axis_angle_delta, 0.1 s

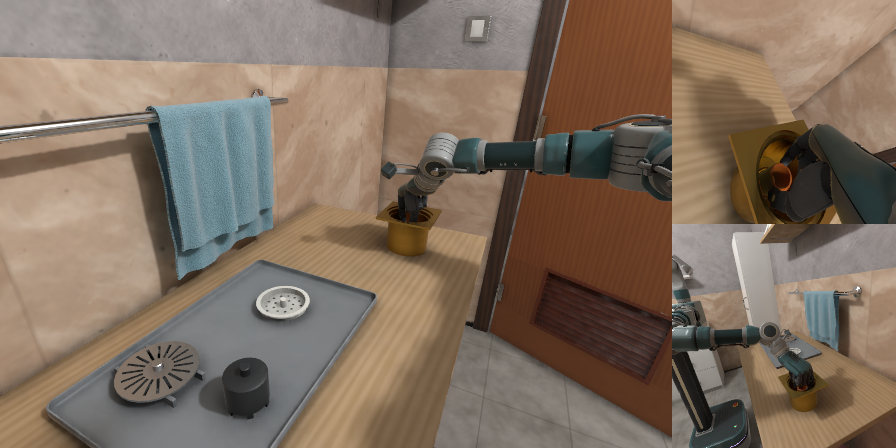R 493 -618 65, -2 -5 -100, 66 -75 2, 18, tips 15 25 124, 15 70 125, 6 45 63, -10 43 56, -22 42 51. Base. Camera 245 181 418, 45 -80 -40, -87 -50 2

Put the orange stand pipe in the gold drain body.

position: 0.0 0.0 -0.9; gripper: 0.2; thumb: 0.1 1.4 -0.3; index: 0.2 -1.4 -0.3; middle: 0.0 0.0 0.0; ring: 0.0 0.0 0.0; little: 0.0 0.0 0.0
base: 0.0 0.0 0.0
